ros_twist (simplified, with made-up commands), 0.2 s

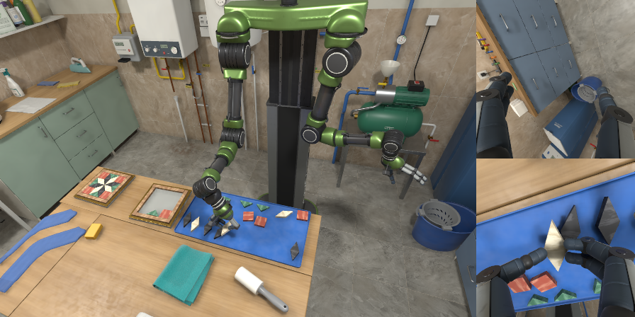R 578 -143 898, 0 0 -100, -21 -98 0, 23, tips 0 -20 129, 12 19 131, -12 20 131. L 156 585 951, 17 68 -71, -48 -58 -66, 126, tips 0 75 145, 12 -74 147, -12 -74 147. Base. Camera 1182 211 1874, -70 -30 -65, -32 94 -9

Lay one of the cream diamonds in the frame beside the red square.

right_twist: {linear: {x: -0.037, y: -0.237, z: 0.011}, angular: {x: 0.01, y: 0.00, z: -1.20}}
right_gripper: {position: 0.008}
right_thumb: {thumb_x: 0.000, thumb_y: 0.000, thumb_z: 0.000}
right_index: {index_x: 0.000, index_y: 0.000, index_z: 0.000}
right_middle: {middle_x: 0.000, middle_y: 0.000, middle_z: 0.000}
left_twist: {linear: {x: 0.000, y: 0.000, z: 0.000}, angular: {x: 0.00, y: 0.00, z: 0.00}}
left_gripper: {position: 0.126}
left_thumb: {thumb_x: 0.000, thumb_y: 0.000, thumb_z: 0.000}
left_index: {index_x: 0.000, index_y: 0.000, index_z: 0.000}
left_middle: {middle_x: 0.000, middle_y: 0.000, middle_z: 0.000}
cmd_vel: {linear: {x: 0.000, y: 0.000}, angular: {z: 0.00}}
